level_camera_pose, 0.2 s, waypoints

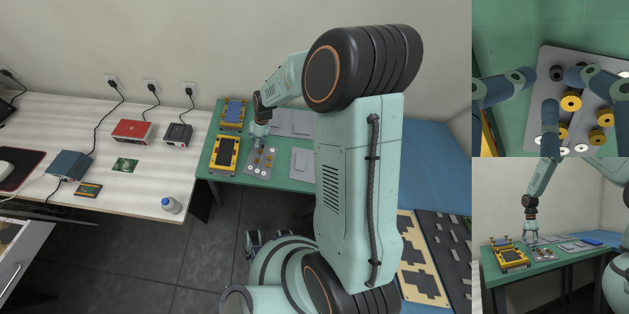R 103 635 443, 0 100 0, 77 0 -63, 29, tips 0 -23 146, 19 11 147, -20 11 147. Base. Camera 1503, 0 87 49, 100 0 0
R526659361500600500577500437029t500500500i500500500m500500500 B500500500

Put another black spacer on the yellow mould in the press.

R526665361500600499578500438029
